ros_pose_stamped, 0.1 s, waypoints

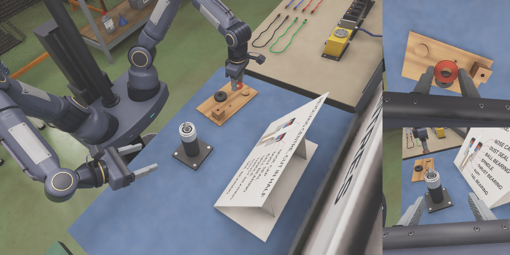R 467 -183 244, 24 86 -45, 96 -27 0, 80. L 479 312 127, 0 0 -100, 8 -100 0, 44. Base. Camera 850 -328 832, -45 41 -79, 79 60 -14
right_pose: {position: {x: 0.4670, y: -0.1831, z: 0.2443}, orientation: {x: -0.679, y: -0.516, z: -0.414, w: 0.318}}
right_gripper: {position: 0.0796}
left_pose: {position: {x: 0.4786, y: 0.3120, z: 0.1272}, orientation: {x: -0.999, y: -0.039, z: -0.001, w: 0.002}}
left_gripper: {position: 0.0444}
base: {forward: 0.0000, left: 0.0000, turn_left: 0.000}

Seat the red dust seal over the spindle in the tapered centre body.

right_pose: {position: {x: 0.4671, y: -0.1826, z: 0.2444}, orientation: {x: -0.680, y: -0.516, z: -0.414, w: 0.316}}
left_pose: {position: {x: 0.4751, y: 0.2391, z: 0.1574}, orientation: {x: -0.998, y: -0.057, z: 0.000, w: 0.001}}
left_gripper: {position: 0.0358}
base: {forward: 0.0007, left: -0.0007, turn_left: 0.001}
